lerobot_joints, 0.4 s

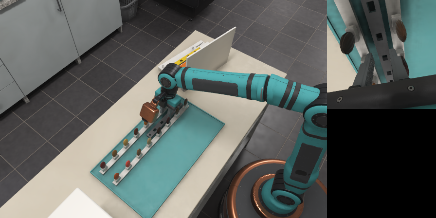R joints -20 5 103 8 71 -81, 657 242 60, -2 13 -99, -99 -13 0, 29. Base. Camera 150 753 1096, 42 -41 -81, -70 -72 0
{"j1.pos": -19.5, "j2.pos": 5.1, "j3.pos": 102.6, "j4.pos": 7.8, "j5.pos": 70.7, "j6.pos": -80.5, "grip.pos": 26, "forward.pos": 0.0, "left.pos": 0.0, "turn_left.pos": 0.0}

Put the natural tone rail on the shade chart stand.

{"j1.pos": -19.5, "j2.pos": 5.3, "j3.pos": 104.2, "j4.pos": 8.1, "j5.pos": 68.7, "j6.pos": -81.0, "grip.pos": 26, "forward.pos": -0.1, "left.pos": 0.2, "turn_left.pos": 0.0}
